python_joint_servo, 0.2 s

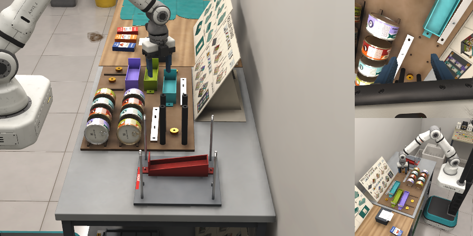R joints -25 34 101 -1 44 85, 554 233 178, 1 0 -100, 86 51 1, 64. Torso joints 610. Base. Camera 616 -1439 1044, 0 84 -54, 100 0 1
arm.servo_j([-0.443, 0.602, 1.761, -0.011, 0.772, 1.490])
arm.gripper.move(0.064)
torso.move(0.610)
base.move(0.000, 0.000, 0.000)

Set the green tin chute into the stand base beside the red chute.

arm.servo_j([-0.527, 0.658, 1.720, -0.003, 0.754, 1.708])
